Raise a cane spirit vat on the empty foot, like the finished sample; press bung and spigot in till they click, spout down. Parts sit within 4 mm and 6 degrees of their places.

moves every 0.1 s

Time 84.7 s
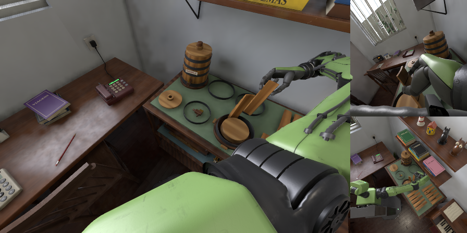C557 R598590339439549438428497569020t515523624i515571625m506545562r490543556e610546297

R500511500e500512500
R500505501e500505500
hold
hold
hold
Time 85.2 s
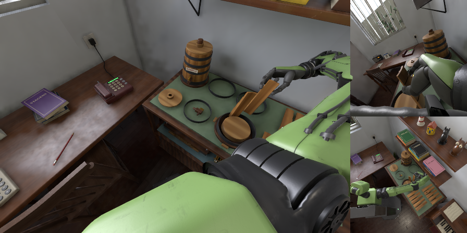C557 R598589340439549438428497569020t515523624i515571625m506545562r490543556e610547297

hold
hold
R500500499
hold
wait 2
R496501499499499500500
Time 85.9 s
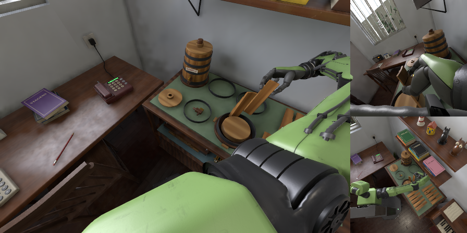C557 R598590339439549438428497569020t515523624i515571625m506545562r490543556e610547297

R493503497498498501500
R493503496498498501500
R493503496498498501500
R495503497498498501500
R497502498
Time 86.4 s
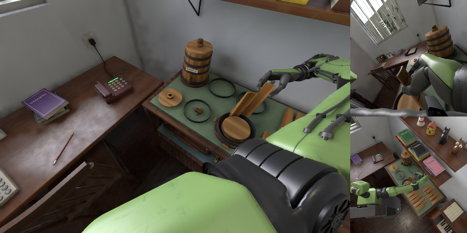C557 R594591337440545434425499566020t515523624i515571625m506545562r490543556e610547297

hold
R499500499
hold
hold
hold
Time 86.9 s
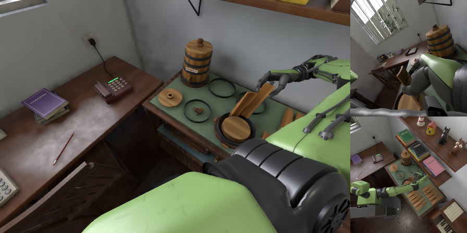C557 R594592337440545433425498566020t515523624i515571625m506545562r490543556e610547297

hold
hold
hold
hold
hold
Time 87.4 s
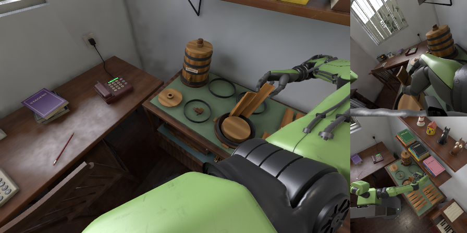C557 R594592337440545433425498566020t515523624i515571625m506545562r490543556e610547297

hold
hold
hold
R498501499500499500500
R498502499501499499500
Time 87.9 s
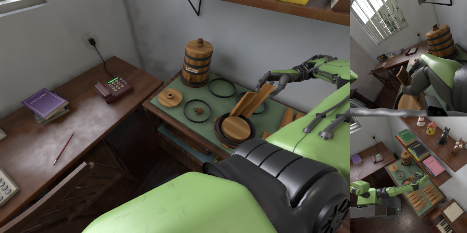C557 R594592337441545433425498566020t515523624i515571625m506545562r490543556e610547297

R498504499501499499500
R498505499
R498505499501499499500
R498505499
R498504500501499499500
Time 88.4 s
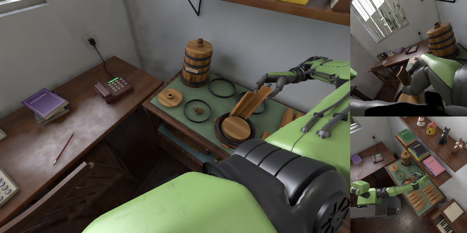C557 R593595337443547433423499564020t515523624i515571625m506545562r490543556e609547297

R498504500501499499500
R497504499501499499500
R497505499501499499500
R498505499502499499500
R498505499
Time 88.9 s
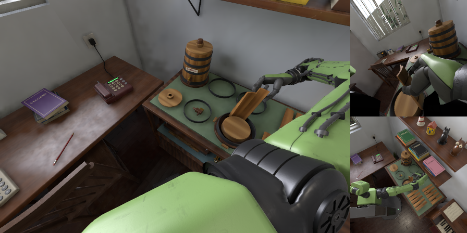C557 R592597336445549433422498563020t515523624i515571625m506545562r490543556e609547298

R498504499
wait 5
R500500500t501509498i501492498
Rt501500500i500499500
Rt500498500i500501500
Rt500497500i500502500
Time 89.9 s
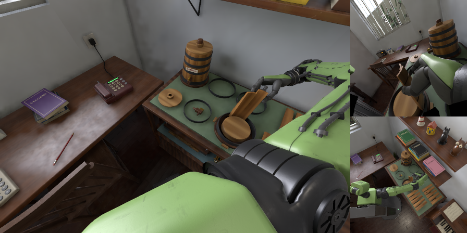C557 R592599336445550433422498563023t515521624i515573625m506545562r490543556e609547298

Rt500497500i500504500
Rt500493500i500508500m500499503r500499502
Ri500506500m500498507r500498506
Rt500495500m500498508r500497507
Rm500499507r500498507
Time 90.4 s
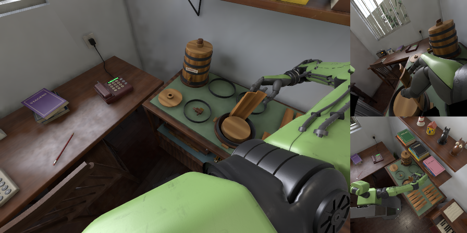C557 R592599336445549433422498563032t515514624i515580625m506543568r490541561e609547298

Rm500501505r500499505
hold
Rm500501502
hold
Rm500500501
R503497502501500498500
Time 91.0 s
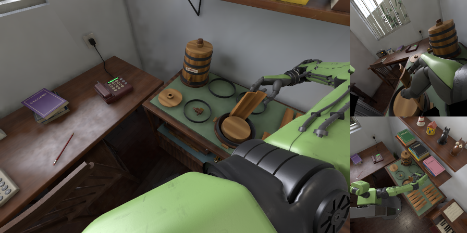C557 R592599336445549433422498563034t515513624i515580625m506544574r490540565e609547298

R508492507502501496500
R504491512503504497500
R493496518506507500500
R483505522509510502500
R475512526510512503500
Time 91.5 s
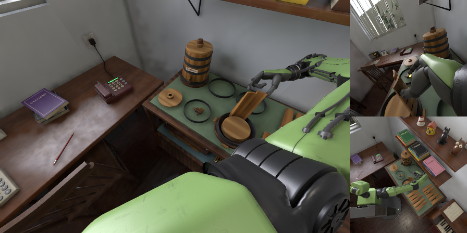C557 R590597345440556443428494570034t515513624i515580625m506544574r490540565e610547297

R469513529510514504500
R466509531510515505500
R464504532510515506500
R463500532509515507500
R463495532508516507500
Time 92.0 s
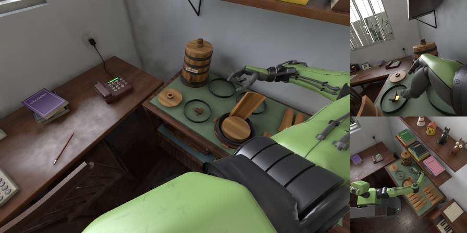C557 R571601362423557471450474583034t515513624i515580625m506544574r490540565e612554292

R463491532507516508500
R463486531506516508500
R464482529505516509500
R467479527503516510500
R469477525502516511500
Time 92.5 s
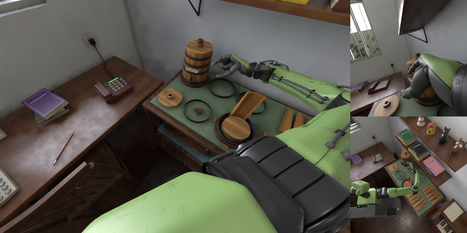C557 R551592379411546500480461590034t515513624i515580625m506544574r490540565e612563290

R471476522501515511500
R474475519500515511500
R477475517499515511500
R481477515498514512500
R486479513497514512500
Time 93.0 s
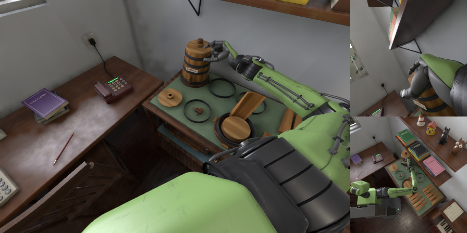C557 R538578390407527525513461591034t515513624i515580625m506544574r490540565e609573290

R490481511496514511500
R493484510495513511500
R496488509494513511500
R500492508494514510500
R504496508494514509500
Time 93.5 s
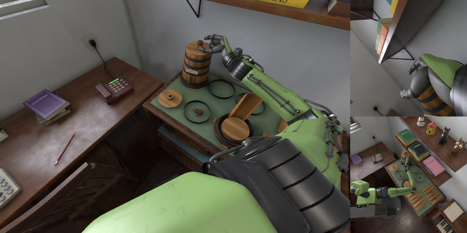C557 R536571397412512547543476587034t515513624i515580625m506544574r490540565e605582292

R509500509493514509500
R513502509493514508500
R514507508493514506500
R514509507493513505500
R513509506494511504500
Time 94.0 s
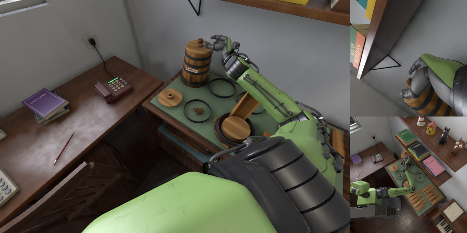C557 R543572402426508567567494574034t515513624i515580625m506544574r490540565e602586293

R510508504496508503500
R506506502497505502500
hold
hold
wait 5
R500497500
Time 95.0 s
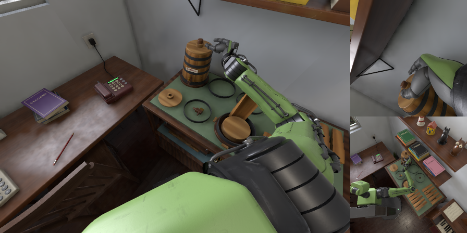C557 R546574403432509573573499569034t515513624i515580625m506544574r490540565e601588293

R500491500e500491500
R500483500e499483500
R499476500e499479501
R499474500e500478501
R500475500e500477501
